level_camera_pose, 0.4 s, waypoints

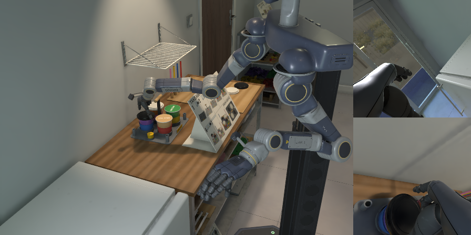R -216 888 1687, 6 100 7, -48 -3 88, 81, tips 10 -19 120, 21 109 123, 6 45 63, -10 43 56, -22 41 51. L 82 722 822, -41 87 -28, 72 50 49, 96, tips 15 12 123, 21 -106 124, 4 -106 125, -13 -107 122, -28 -104 102. Base. Camera 1009, -2 48 88, 100 5 0
R446722672506600507452497588081t500500500i500500500m500500500r500500500l500500500 L521681456459587472572550549096t500500500i500500500m500500500r500500500l500500500 B500500500

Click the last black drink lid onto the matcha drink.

R452704669509599507441500581081i500504498 L521681455
